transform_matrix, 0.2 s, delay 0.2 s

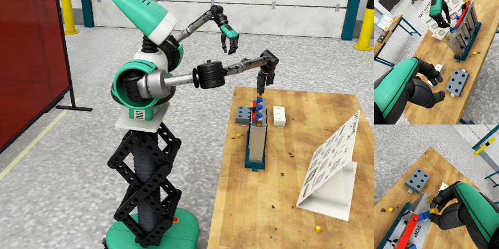R 500 142 267, -1 -1 -100, -2 100 -1, 7, tips 15 36 124, 24 57 125, 6 57 125, -10 43 56, -22 42 51. L 316 428 357, 0 0 -100, -82 58 0, 18, tips 15 -30 124, 24 -63 125, 6 -63 125, -10 -40 66, -21 -39 59. Base. Camera 467 -1554 1012, -16 86 -49, 98 18 0
right matrix: -1.000 -0.022 -0.012 0.500 -0.022 1.000 -0.012 0.142 0.012 -0.012 -1.000 0.267; gripper: 0.007; thumb: 0.015 0.036 0.124; index: 0.024 0.057 0.125; middle: 0.006 0.057 0.125; ring: -0.010 0.043 0.056; little: -0.022 0.042 0.051
left matrix: -0.576 -0.817 -0.005 0.316 -0.817 0.576 -0.005 0.428 0.007 0.001 -1.000 0.357; gripper: 0.018; thumb: 0.015 -0.030 0.124; index: 0.024 -0.063 0.125; middle: 0.006 -0.063 0.125; ring: -0.010 -0.040 0.066; little: -0.021 -0.039 0.059
base: 0.000 0.000 0.000

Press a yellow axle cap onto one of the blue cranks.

right matrix: -1.000 -0.022 -0.015 0.500 -0.022 1.000 0.000 0.140 0.015 0.000 -1.000 0.265; gripper: 0.000; thumb: 0.016 0.048 0.121; index: 0.023 0.051 0.123; middle: 0.006 0.050 0.122; ring: -0.011 0.042 0.056; little: -0.021 0.041 0.051
